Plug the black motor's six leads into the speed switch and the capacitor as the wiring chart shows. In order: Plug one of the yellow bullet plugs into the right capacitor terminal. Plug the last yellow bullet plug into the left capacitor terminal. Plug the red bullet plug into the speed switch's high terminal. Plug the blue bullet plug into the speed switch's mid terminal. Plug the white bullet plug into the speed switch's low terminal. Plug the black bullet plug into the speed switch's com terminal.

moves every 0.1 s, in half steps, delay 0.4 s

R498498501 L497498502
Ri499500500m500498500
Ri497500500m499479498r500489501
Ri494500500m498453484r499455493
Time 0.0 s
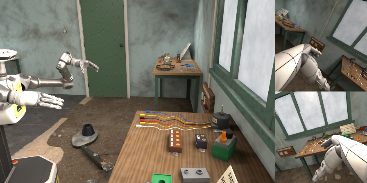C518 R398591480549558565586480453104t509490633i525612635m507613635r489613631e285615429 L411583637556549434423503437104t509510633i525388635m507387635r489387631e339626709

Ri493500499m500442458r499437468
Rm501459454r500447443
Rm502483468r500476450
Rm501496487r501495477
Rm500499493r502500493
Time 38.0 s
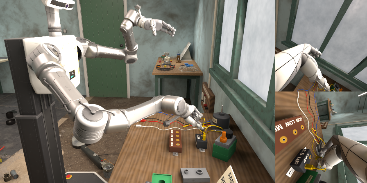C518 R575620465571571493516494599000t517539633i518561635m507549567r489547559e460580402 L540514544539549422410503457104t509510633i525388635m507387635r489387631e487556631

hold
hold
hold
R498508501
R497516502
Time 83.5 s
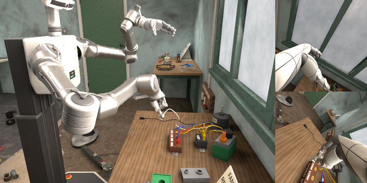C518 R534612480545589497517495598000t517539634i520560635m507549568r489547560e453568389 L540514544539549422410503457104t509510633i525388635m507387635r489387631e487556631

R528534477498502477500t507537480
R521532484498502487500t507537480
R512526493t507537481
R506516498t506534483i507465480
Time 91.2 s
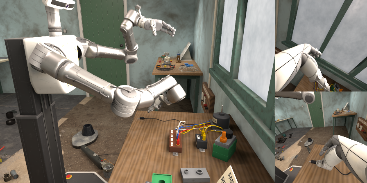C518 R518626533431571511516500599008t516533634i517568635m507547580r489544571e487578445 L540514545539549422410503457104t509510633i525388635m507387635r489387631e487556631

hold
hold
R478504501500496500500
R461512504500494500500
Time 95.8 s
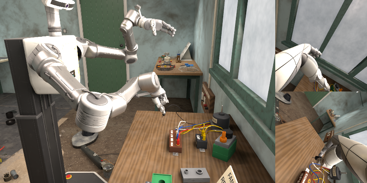C518 R536612493545589497516496599000t517540634i517561635m507549567r489547560e462570397 L540514545539549422410503457104t509510633i525388635m507387635r489387631e487556631

R528534467497502480500t506538480
R520534477499502488500t506537480
R512528489t505535482i507467481
R505518496499500498500t504531485i506470484
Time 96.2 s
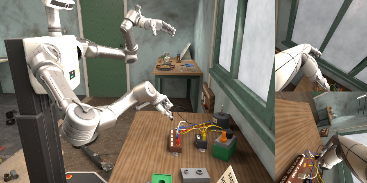C518 R544615483567574494516494599000t517540634i517561635m507549567r489547560e452579394 L540514544539549422410503457104t509510633i525388635m507387635r489387631e487556631

R500508500t503523490i504477489m500500499r500500499
R498504501t503517494i503484493
R498500501t502517494
Rt502517494i500483493m500500501
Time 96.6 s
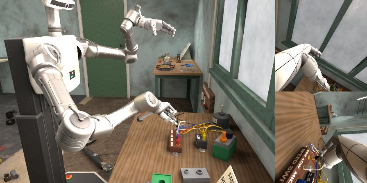C518 R547622480570571493516494599000t517540634i518562635m507549567r489547560e449583395 L540514544539549422410503457104t509510633i525388635m507387635r489387631e487556631

hold
hold
hold
hold
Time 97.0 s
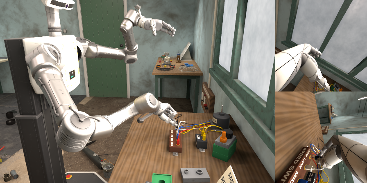C518 R547622480570571493516494599000t517540634i518562635m507549566r489547559e449584395 L540514544539549422410503457104t509510633i525388635m507387635r489387631e487556631

hold
hold
R498506501502500499500
R498514501
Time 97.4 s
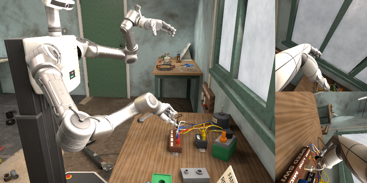C518 R547622480570571493516494599000t517540634i517562635m507549567r489547559e449584395 L540514544539549422410503457104t509510633i525388635m507387635r489387631e487556631

R498514501503500500500
R498510501
R501508502
R501506502
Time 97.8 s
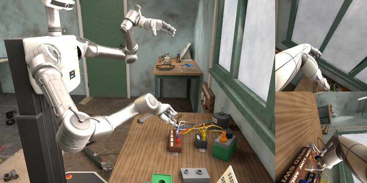C518 R547624480571570493516494599000t517540634i517562635m507549567r489547559e449585396 L540514544539549422410503457104t509510633i525388635m507387635r489387631e487556631

R501504502
Rt503522491i504479491r500500501
Rt504526489i505476489
Rt504529487i505472486
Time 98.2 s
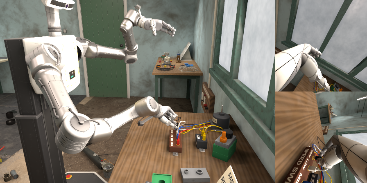C518 R548626480571571494516493598000t517540634i517562635m507549567r489547559e449586397 L540514544539549422410503457104t509510633i525388635m507387635r489387631e487556631

Rt505532484i506468483
Rt505536482i507465481
Rt506537481i508464479
R498508501t506537481
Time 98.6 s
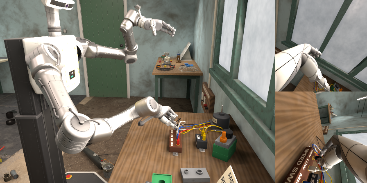C518 R548626480571571494516493598000t517540634i517562635m507549567r489547560e449586397 L540514544539549422410503457104t509510633i525388635m507387635r489387631e487556631

R499514498t506537480
R499516498t506537480i508464479
R499516498t506537480
R499520498t505536481
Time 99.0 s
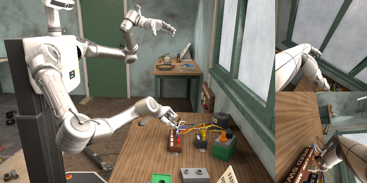C518 R548626480571571494516493598000t517540634i517562635m507549567r489547560e449586397 L540514544539549422410503457104t509510633i525388635m507387635r489387631e487556631

R499520498t505536481
R499520498t505536481
R500516500t505536481
Rt505536481
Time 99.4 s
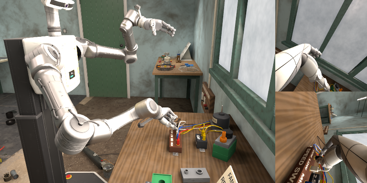C518 R548628480571570494516493598000t517541633i517562635m507549567r489547560e448588397 L540513545539549422410503457104t509510633i525388635m507387635r489387631e487556631

Rt505537480
Rt505537480
Rt505537480
Rt505537480
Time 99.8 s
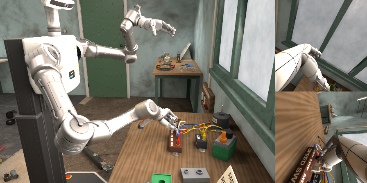C518 R548629480571570494516492598000t517541633i517562635m507549567r489547560e448588397 L540514544539549422410503457104t509510633i525388635m507387635r489387631e487557631

R499510498t505537480
R499504498t505537480
R498500501t505537480
R498496501t505537480
Rt505537480
Rt504534483i507466482
Rt503528487i505472486r500500499
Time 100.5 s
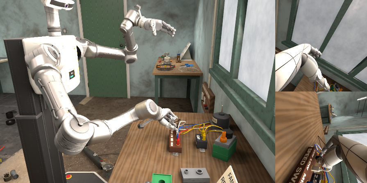C518 R548629480571571494516493598000t517541633i517562635m507549567r489547560e448588397 L540514545539549422410503457104t509510633i525388635m507387635r489387631e487557631

Rt502521492i504479491m500500499
Rt501513495i502486495
R498500501t500505499i499495499m499500500
Rt500500499i498500500m500500501r500500501
R497502500t500500499
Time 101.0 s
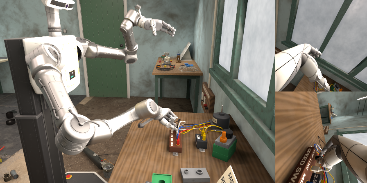C518 R548628480570571494516493598000t517540633i519562635m507549567r489547559e448587397 L540514544539549422410503457104t509510633i525388635m507387635r489387631e487556631

Rt500500499i500500499
R496498501i500500499
R491492502t500498500i500502499
R480480503t499492501i500507500m500499503r500499503
R468464504500500503500t498489501i499511500m500499504r500497507
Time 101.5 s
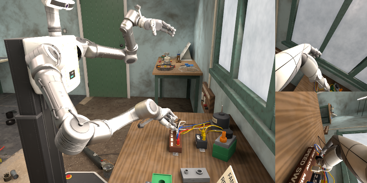C518 R548629480570571494516493598002t517538633i517564635m507549567r489547560e448588397 L540514545539549422410503457104t509510633i525388635m507387635r489387631e487556631

R456440505499500516500t498492501i499507501m499499508r500497507
R446420508499500526500i499502500r500498506
R443412510497498530500i500499500r500499504
R447412512497498530500m500500502r500500503
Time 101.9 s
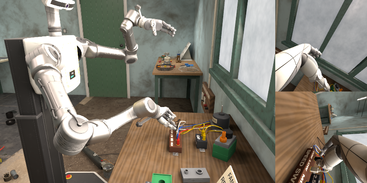C518 R544625480570571494516493598012t515532634i517571635m507548570r489545564e446586395 L540514544539549422410503457104t509510633i525388635m507387635r489387631e487556631

R460424510498500527500m500500502
R470444507497500520500m500500502
R481462504498498511500m500500502
R488474504m500500502
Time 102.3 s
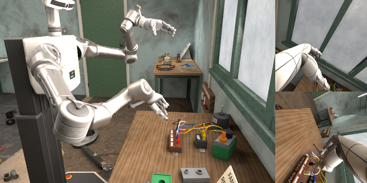C518 R532607482555583493516497599017t515528634i516574635m507547576r489543570e453567389 L540514544539549422410503457104t509510633i525388635m507387635r489387631e487556631

R494484502501500502500m500500502
Rm500500502
R498500501
R498500501
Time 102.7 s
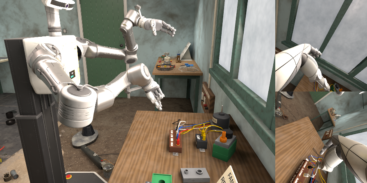C518 R527599483547588492516500599017t515528634i516574635m507547578r489544571e456558388 L540514544539549422410503457104t509510633i525388635m507387635r489387631e487556631

hold
hold
hold
hold
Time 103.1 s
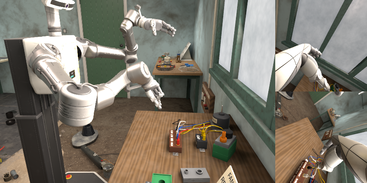C518 R527598483546588493516500599016t515528634i516574635m507547580r489544571e456558388 L540514544539549422410503457104t509510633i525388635m507387635r489387631e487556631

hold
hold
hold
hold
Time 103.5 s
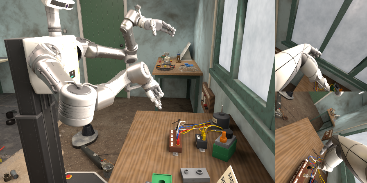C518 R527598483546588493516500599016t515528634i516574635m507547580r489544571e456558387 L540514544539549422410503457104t509510633i525388635m507387635r489387631e487556631

hold
hold
hold
hold
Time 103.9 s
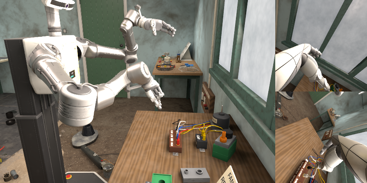C518 R527598483546588493516500599016t515528634i516574635m507547580r489544571e456558387 L540514544539549422410503457104t509510633i525388635m507387635r489387631e487556631

done
